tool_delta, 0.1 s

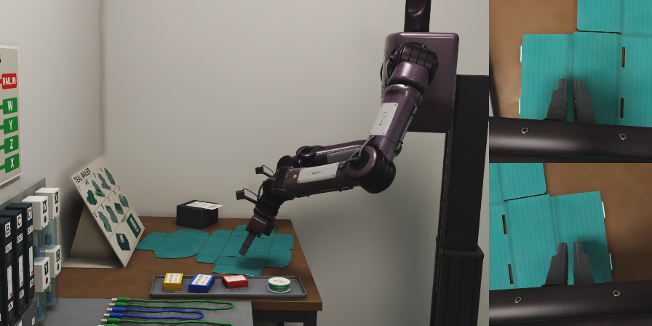R 73 535 2105, -45 89 7, 19 2 98, 6. L 13 536 1708, -43 90 8, 18 0 98, 7. Base. Camera 589, 0 16 99, 100 -3 0

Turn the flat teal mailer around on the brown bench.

R520510523498498499502 L522473521501498500501 B500500500
